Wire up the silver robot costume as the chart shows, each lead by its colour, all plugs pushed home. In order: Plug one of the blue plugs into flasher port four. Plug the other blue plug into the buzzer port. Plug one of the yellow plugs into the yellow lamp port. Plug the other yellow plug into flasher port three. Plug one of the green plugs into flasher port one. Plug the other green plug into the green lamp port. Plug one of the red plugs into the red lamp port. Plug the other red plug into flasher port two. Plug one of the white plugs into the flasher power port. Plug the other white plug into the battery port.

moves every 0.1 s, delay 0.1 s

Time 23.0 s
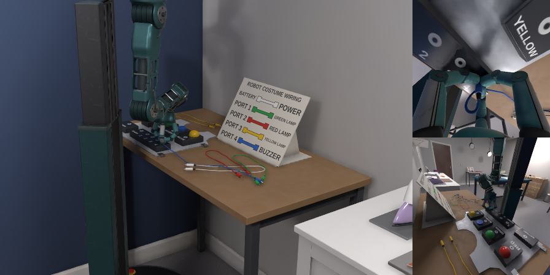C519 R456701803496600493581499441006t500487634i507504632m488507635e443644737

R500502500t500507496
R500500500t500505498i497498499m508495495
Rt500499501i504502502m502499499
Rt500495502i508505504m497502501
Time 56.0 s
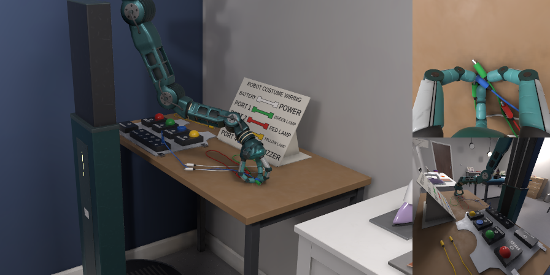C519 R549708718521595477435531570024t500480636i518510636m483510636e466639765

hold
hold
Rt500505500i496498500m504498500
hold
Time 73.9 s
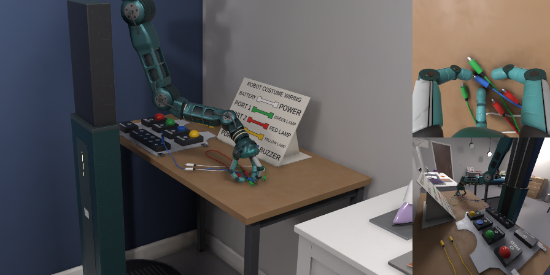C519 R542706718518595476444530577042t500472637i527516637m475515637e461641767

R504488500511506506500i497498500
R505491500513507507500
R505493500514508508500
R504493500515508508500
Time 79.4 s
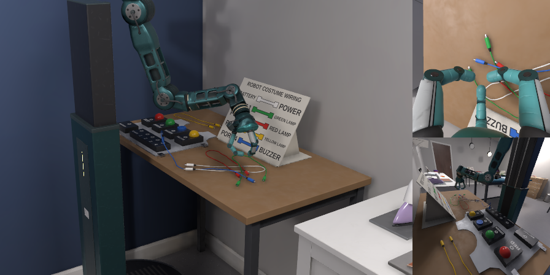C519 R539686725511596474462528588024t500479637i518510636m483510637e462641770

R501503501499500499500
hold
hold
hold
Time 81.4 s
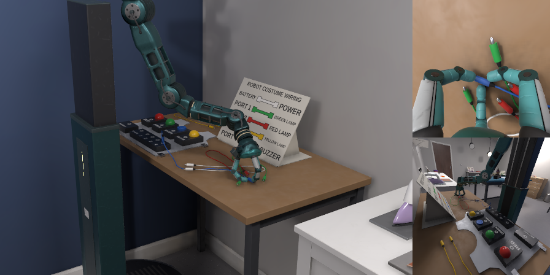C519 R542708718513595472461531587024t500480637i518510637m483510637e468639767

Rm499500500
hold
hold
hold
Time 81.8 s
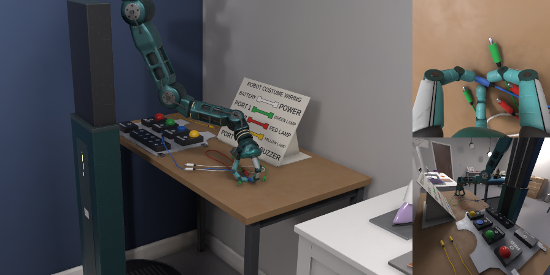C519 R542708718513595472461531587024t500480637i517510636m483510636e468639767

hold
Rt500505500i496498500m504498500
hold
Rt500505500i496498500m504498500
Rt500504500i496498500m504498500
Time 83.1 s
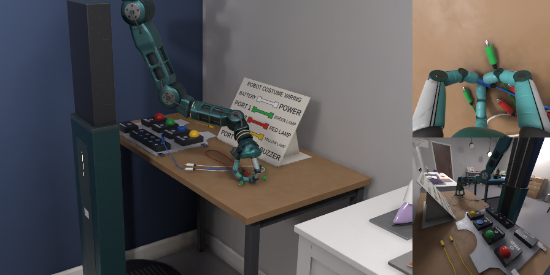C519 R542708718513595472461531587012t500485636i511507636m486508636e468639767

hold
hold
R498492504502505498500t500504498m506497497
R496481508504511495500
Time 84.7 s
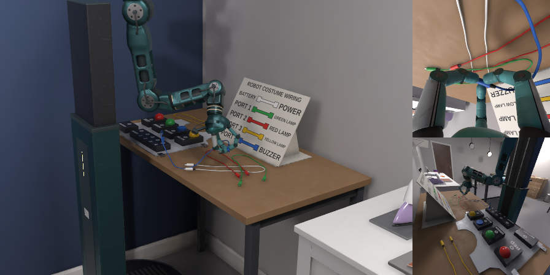C519 R518691756540592497561476576012t500486637i511506636m486508636e439645776

R471508544515526490500
R470507544515526491500
R470505543516527493500
R470502542516527495500
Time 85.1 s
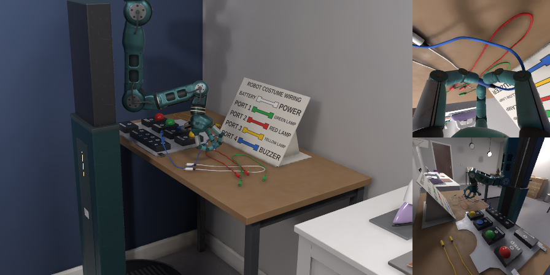C519 R508694772550586498577456547012t500486637i511506636m486508636e427645775

R471498540516527497500
R472495540516527499500
R473491540515528501500
R473487541514528504500
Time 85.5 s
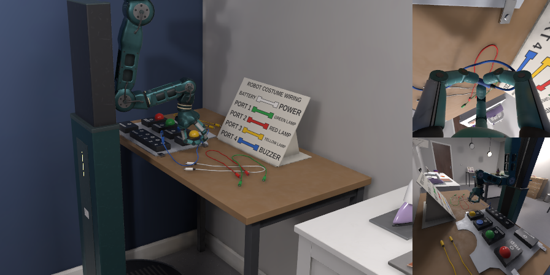C519 R496693789554584495584446504012t500486637i511506636m486508636e418643769

R472484543513528506500
R471484544513527509500
R471485544511527511500
R471488542509527513500
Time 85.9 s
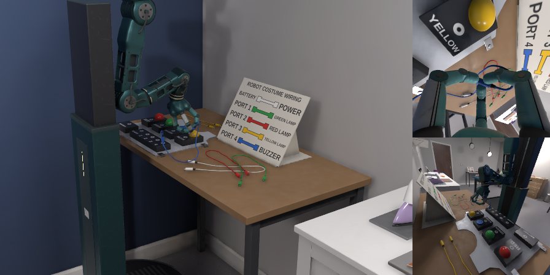C519 R483687806544589490581456461012t500486637i511506636m486508636e422643765

R474495540508526514500
R477503536507524514500
R483510528505520513500
R488513520503515510500
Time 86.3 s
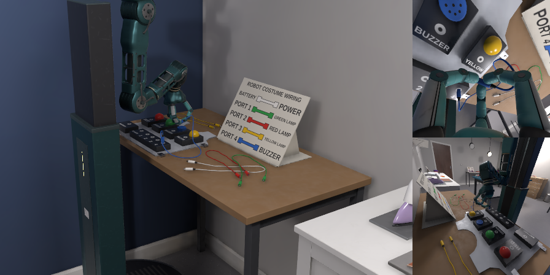C519 R472685822523596487566475429012t500486637i511506636m486508636e430645769

R493513512502510507500
R495510507502506504500
R497506504501503502500t500503498i497499498m505497497
R499503502
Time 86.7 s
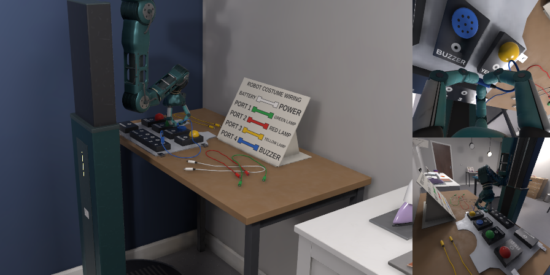C519 R468690828510599487556484419012t500486637i511506635m486508636e432645771

hold
R500500500501500500500
R500500500
hold
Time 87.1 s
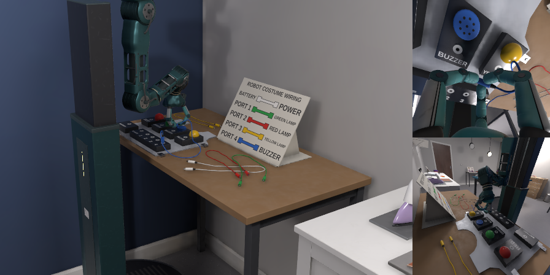C519 R467691829509599487555484418012t500486637i511506636m486508636e432645771

R500502500i496498498m506497497
R500510501t500505496i494497496m508495495
R500518502
R500520503499499500500
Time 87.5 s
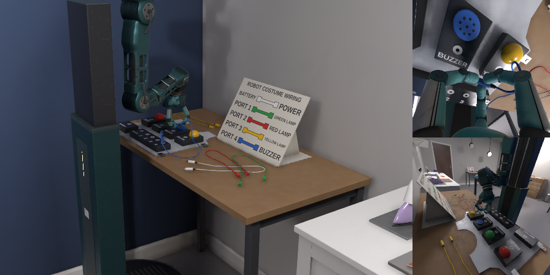C519 R467692829509599487555485418012t500486636i511506636m486508637e432645770

R499518503t500505497m509495495
R498513504
R496507506
R495502508501500501500
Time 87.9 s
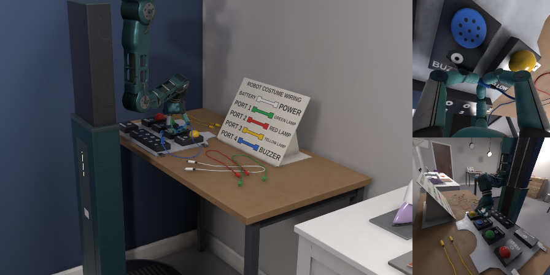C519 R467700830509599486556484419011t500486636i511506635m486508637e432645771

R494499508502500501500
R494497509504500502500i493496495m509495493
R495495509506500504500t500503497m510494493
R495496509508500505500t500503498i490494493m512493492
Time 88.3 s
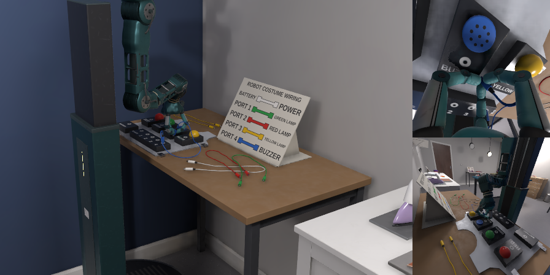C519 R465700833508599489556487418009t500491634i511507636m487508637e433645771

R495496509509500506500t500503499
R500500500500500500500
Rt500504498m513492491
Ri489494492
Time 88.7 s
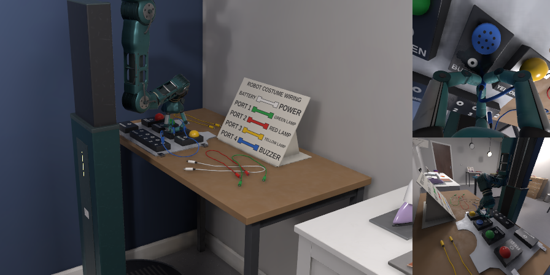C519 R464699835503600496557495418008t500492634i512507636m487508637e432645770

hold
R500501501500500500500
hold
R498500503501500501500
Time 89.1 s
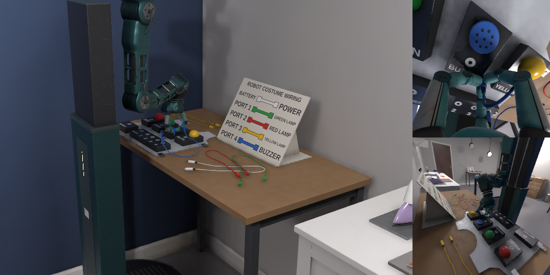C519 R464699834504600494557492418007t500493633i511507636m487507637e432645771

R497500505502500501500
R497498505504500502500
R497496505505500503500t500503498
R498491504504500503500i488493492m513492491
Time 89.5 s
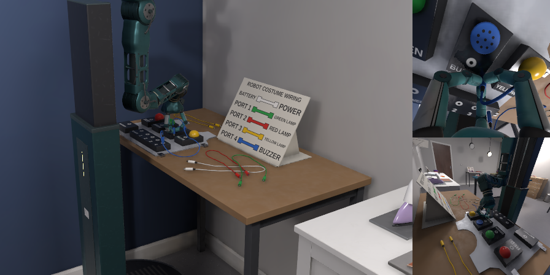C519 R463699835503600496557495418008t500492634i512507637m487508638e432645770

R498487504t500504497
R498486507501506501500m514492490
R499488510500514500500t500502499i490495493m511494492
R500491512500520500500i491495494m510494493
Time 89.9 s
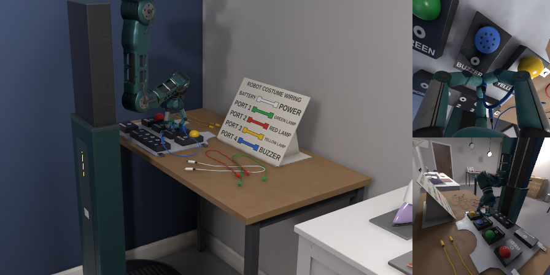C519 R463694837500600500554500416007t500493634i511506637m487507638e432645770

R500495512500523500500
R500499511501523500500
R500501510501521500500i490494493m511493492
R499502508500517500500i491495494m510494493
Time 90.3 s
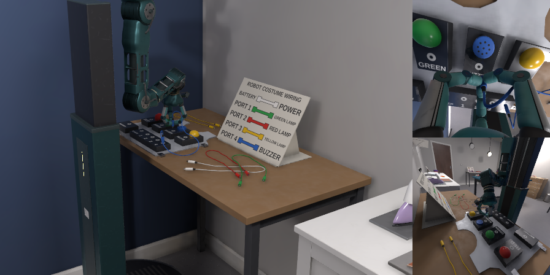C519 R463692842500600500522500402007t500492634i511506637m487507638e432645770

R499502506500513500500
R500502505500509499500
R500502503500505499500
R501502502501503500500
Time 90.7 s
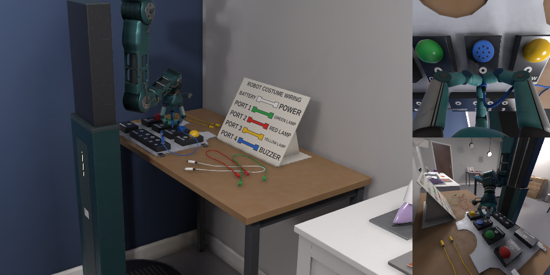C519 R462693845500600499505499400007t500492634i511506637m487507638e433645769

R500501501
R500501501500500500500
R500500500
R500500500
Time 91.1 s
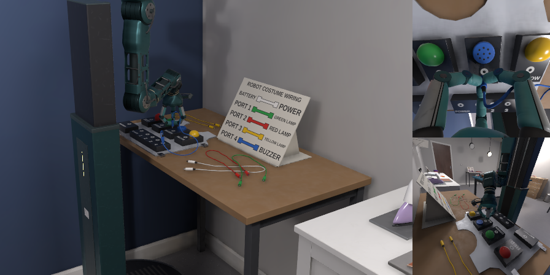C519 R463693845500600500503500400007t500492634i511506637m487507638e433645770

hold
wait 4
R501502499498500500500
R501504498497500501500
R501506498496500501500
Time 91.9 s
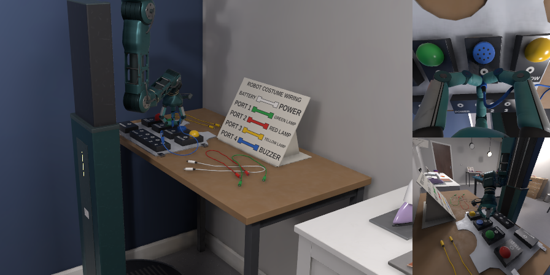C519 R463694845500600499503499400007t500492634i511506637m487507638e433645770

R502506499496500501500
R501505499
R501504500
R500505500
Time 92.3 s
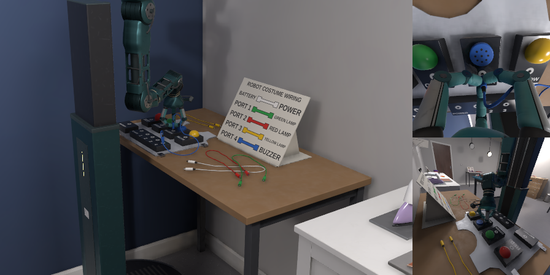C519 R463696844498600494503494400007t500492634i511506637m487507638e434645772

R500505500
R499505499
R500505499t500503499i490494493m512493492
R500505500t500504498i489494492m513493491
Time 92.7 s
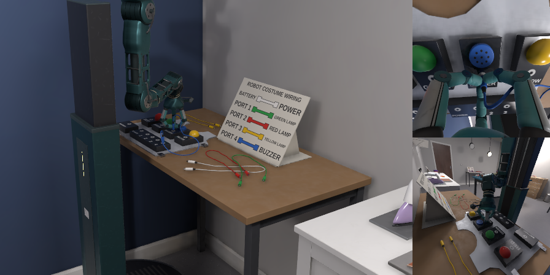C519 R463697844499600495503495400007t500492634i511506637m488507637e434645772

Ri488493492
hold
hold
R499505501497500500500t500507495i484491487m517490486
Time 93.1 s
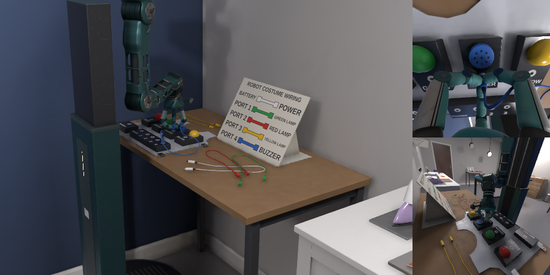C519 R463698844499600494503494400007t500492634i511506637m488507637e434645772

R499507501496500499500t500508494i483490485m519489484
R499509501497500500500
R500510501
hold
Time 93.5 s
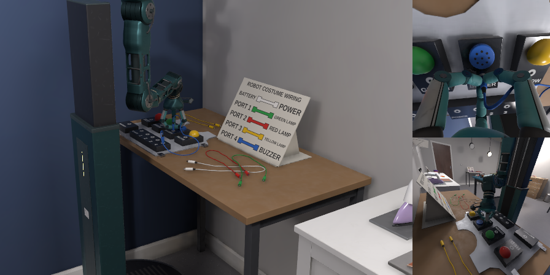C519 R463699844499600491503491400007t500492633i511506636m488507637e435645773

Ri482490486
hold
hold
R500503500t500507495i484491487m518490486
R500500500t500501499i490494493m511494492
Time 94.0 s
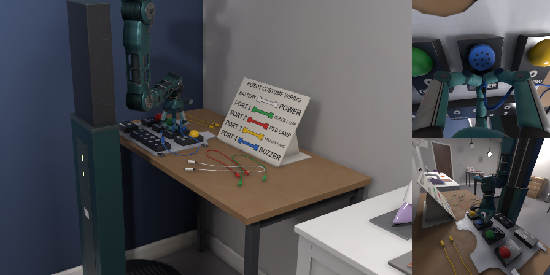C519 R463699844499600491503491400007t500493633i511506636m487507637e435645774

Rt500492503i501500499m501500498
Rt500490503i504502500m497502499
R500500500t500490503i505503500
Rt500495501i505503501m497502500
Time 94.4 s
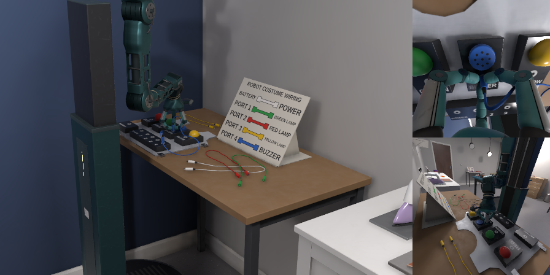C519 R463699844499600491503491400015t500485636i513508636m486508636e435645773

Rt500499500i502501500m499501500
hold
hold
R500494500t500498500i502501500m498501500
R500487500
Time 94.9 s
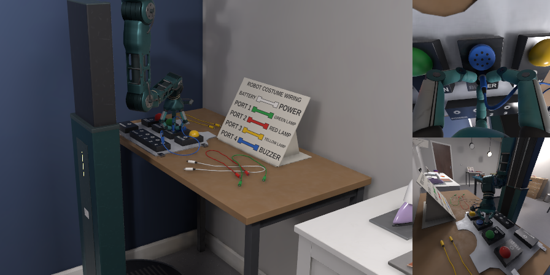C519 R463699844499600491503491400020t500482636i516509636m484509636e435645773

R500475500t500498500i501501500
R502466502
R512465512499501498500
R524469523498501496500
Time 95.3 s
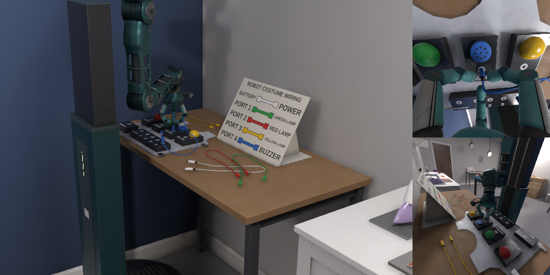C519 R463690845499600491503491400024t500480636i518510636m482510636e436645775

R534479534497502494500
R541490541497502491500
R544498544497502489500
R543501543498503488500
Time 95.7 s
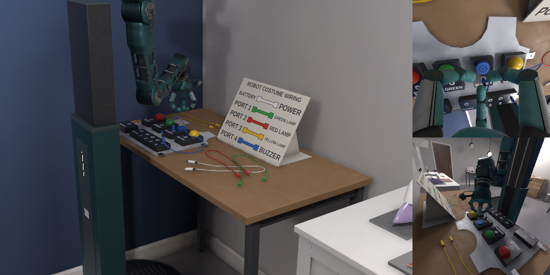C519 R477681857507599488499488401024t500480636i518510636m482510636e444643792

R540505540498503489500
R536508536499502491500
R529510529500501493500
R522511521500501495500
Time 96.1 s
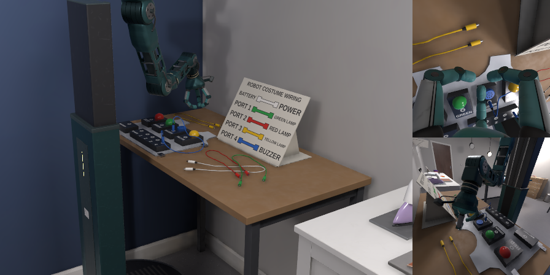C519 R494682874521596483493484401024t500480636i518510636m482510636e452637809

R513510512500500497500
R508507507
R503505503
R501502502501500499500
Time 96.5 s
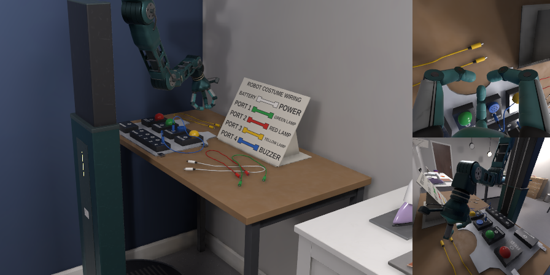C519 R501686881525595482492484402024t500480636i518510636m482510636e456633815

R500501500
hold
hold
hold
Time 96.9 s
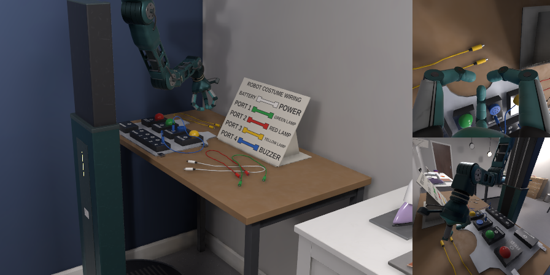C519 R501687881526595483492484402024t500480636i518510636m482510636e455633815

R503509498
R506519496
R510531494
R513538493
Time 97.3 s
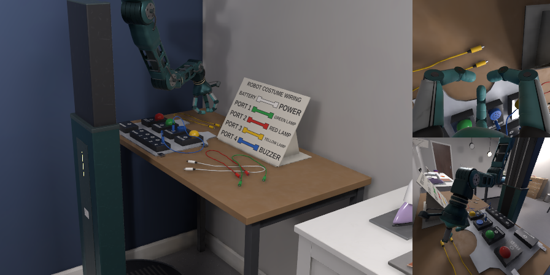C519 R503692880526595483492484402024t500480636i518510636m482510636e456634814

R513537493500501500500
R510530495
R506520497501500500500
R503511497
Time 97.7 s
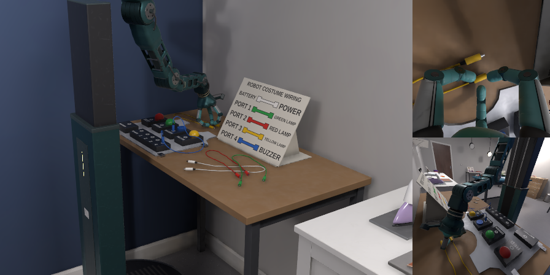C519 R508707877525595482491484402024t500480636i518510636m482510636e459632815

R501504499
hold
R500500500
hold
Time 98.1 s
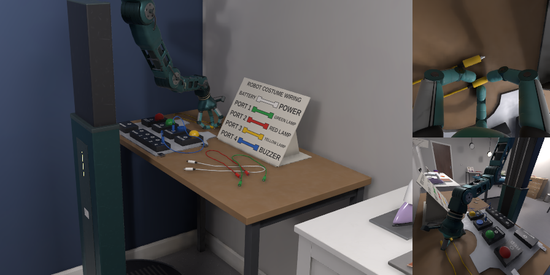C519 R508708877525595483491485402024t500480636i518510636m482510636e460632815

hold
R500501500
R499501499
hold
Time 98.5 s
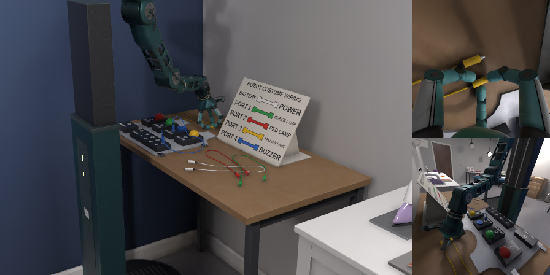C519 R508708877526595483491485402024t500480636i518510636m482510636e460632815

hold
R500501500
Rt500499501m499500501
hold
